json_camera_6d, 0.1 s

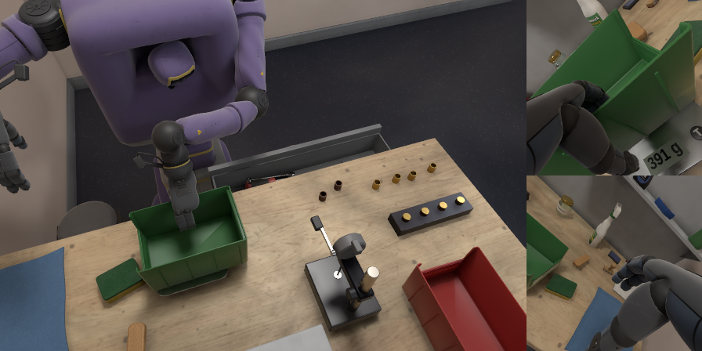R -453 -22 677, 0 59 80, 31 76 -57, 83, tips 17 -11 104, 26 92 107, 7 92 107. L -190 92 883, -1 51 86, -32 -82 48, 49, tips 17 -5 106, 26 -70 107, 7 -70 107. Camera 848, -1 -60 -80
{"right": {"position": [-0.453, -0.022, 0.677], "rotation": [0.951, -0.250, 0.182, 0.309, 0.764, -0.566], "gripper": 0.083, "thumb": [0.017, -0.011, 0.104], "index": [0.026, 0.092, 0.107], "middle": [0.007, 0.092, 0.107]}, "left": {"position": [-0.190, 0.092, 0.883], "rotation": [-0.948, 0.266, -0.175, -0.318, -0.815, 0.484], "gripper": 0.049, "thumb": [0.017, -0.005, 0.106], "index": [0.026, -0.070, 0.107], "middle": [0.007, -0.070, 0.107]}}

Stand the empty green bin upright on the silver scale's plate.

{"right": {"position": [-0.453, -0.023, 0.677], "rotation": [0.951, -0.249, 0.183, 0.309, 0.764, -0.566], "gripper": 0.083, "thumb": [0.017, -0.011, 0.104], "index": [0.026, 0.092, 0.107], "middle": [0.007, 0.092, 0.107]}, "left": {"position": [-0.191, 0.065, 0.847], "rotation": [-0.948, 0.265, -0.175, -0.317, -0.816, 0.483], "gripper": 0.083, "thumb": [0.017, 0.013, 0.103], "index": [0.026, -0.091, 0.107], "middle": [0.007, -0.092, 0.106]}}
